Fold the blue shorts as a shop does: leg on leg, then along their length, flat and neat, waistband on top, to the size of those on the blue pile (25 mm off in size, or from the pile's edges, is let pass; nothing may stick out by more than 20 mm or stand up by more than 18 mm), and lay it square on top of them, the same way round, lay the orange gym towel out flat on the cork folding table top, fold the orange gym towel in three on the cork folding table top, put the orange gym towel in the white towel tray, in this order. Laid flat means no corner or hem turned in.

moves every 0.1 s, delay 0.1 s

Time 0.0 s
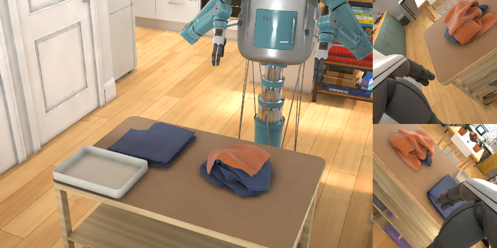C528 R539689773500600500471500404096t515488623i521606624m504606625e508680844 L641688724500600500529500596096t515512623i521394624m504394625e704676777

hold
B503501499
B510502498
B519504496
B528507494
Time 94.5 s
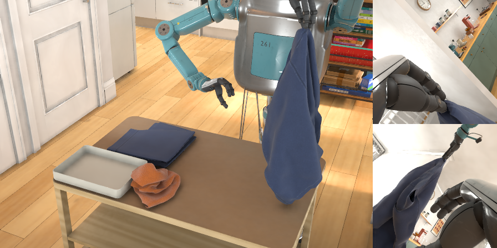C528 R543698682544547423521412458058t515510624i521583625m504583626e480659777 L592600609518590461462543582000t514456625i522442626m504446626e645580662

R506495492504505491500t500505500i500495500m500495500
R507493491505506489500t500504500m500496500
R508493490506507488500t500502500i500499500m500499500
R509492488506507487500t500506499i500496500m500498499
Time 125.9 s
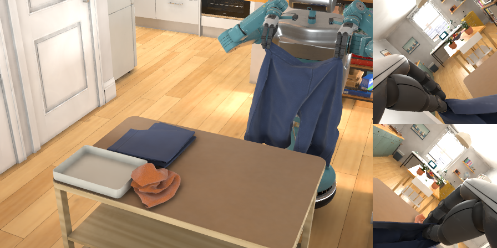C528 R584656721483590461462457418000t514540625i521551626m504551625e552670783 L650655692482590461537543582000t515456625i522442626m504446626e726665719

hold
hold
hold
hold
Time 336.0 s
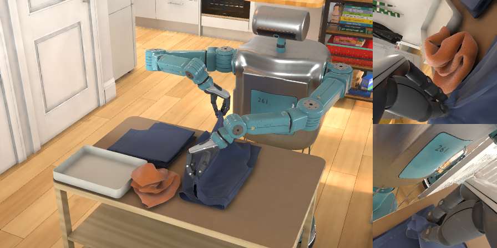C528 R538714689499600500600501497000t514537626i522552626m503551627e468678739 L510729597483591463597510480000t515463626i523449626m505450627e610686627

R521477491501497499500 L514486493501501499500e512493491
R521478491501498499500 L514485492501502499500e512493492
R522479491502498499500 L514485492501502499500e511493493
R523479490502499498500 L515486493501501499500e512493493
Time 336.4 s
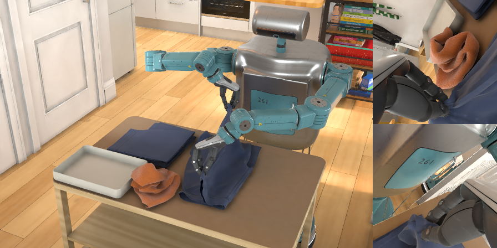C528 R547704685500600502600500501000t514537626i522552626m503551627e470673725 L516723594484592465597509478000t515463626i523449626m505450627e615683623

R524480490503499498500 L516486493501501499500
R523481490503499498500 L516487492501501499500
R524481489503499498500 L515487492501502499500
R524482489502499498500 L516487492
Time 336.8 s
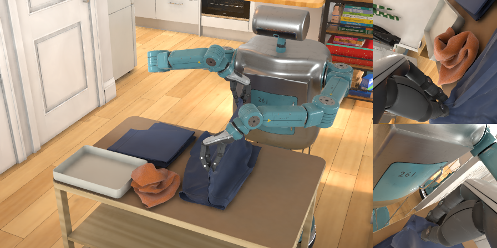C528 R556697681502600506600498502000t514537626i522552626m503551627e473670714 L522718591484593466597508477000t515463626i523449626m505450627e620681621

R525483489502499499500 L516487492501501499500
R525483489502499499500e518485473 L517488491501501499500
R526484488502499498500e518484476 L517488492501501499500
R526485488502499498500e519488476 L517489492501501499500
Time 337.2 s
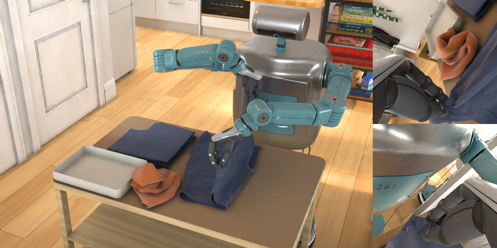C528 R566689676504600509600496504000t514536626i522552626m503551627e480665702 L529712587485593468597507475000t515463626i523449626m505450627e625679619

R523487490502499499500e518492478 L515490493501501499500
R519490492502500499500e515494483 L512492493500501499500
R514493494501500499500e511494489 L509495495500501499500
R509495495501500499500 L506496497
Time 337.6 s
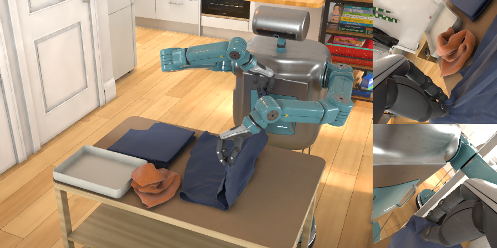C528 R575685672505599512600494504000t514536626i522552626m503551627e487660693 L535708585485594469596506474000t515463626i523449626m505450627e629677617

R505497498 L504497498
hold
R500500500 L500500500
R500500500
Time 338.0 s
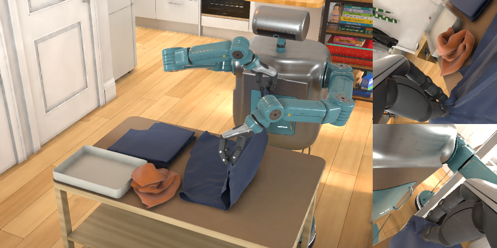C528 R577684671506599513600494504000t514536626i522552626m503551627e490659691 L536707584486594469596506473000t515463626i523449626m505450627e630676617

hold
hold
hold
hold
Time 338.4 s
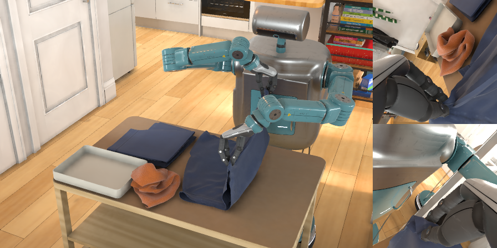C528 R577684671506599513600494504000t514536626i522552626m503551627e490659691 L536708584486594469596506473000t515463626i523449626m505450627e630676617

hold
hold
hold
hold
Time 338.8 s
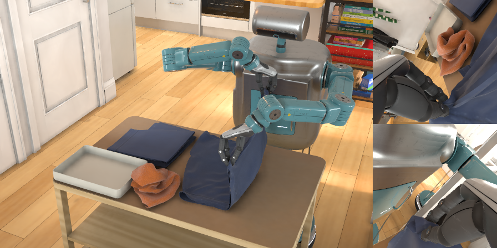C528 R577684671506599513600494504000t514536626i522552626m503551627e490659691 L536708584486594469596506473000t515463626i523449626m505450627e630676617

hold
hold
hold
hold
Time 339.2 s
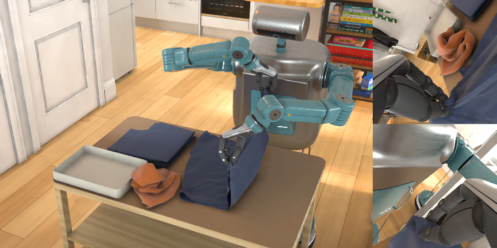C528 R577684671506599513600494504000t514536626i522552626m503551627e490659691 L536708584486594469596506473000t515463626i523449626m505450627e630676617

hold
hold
hold
hold
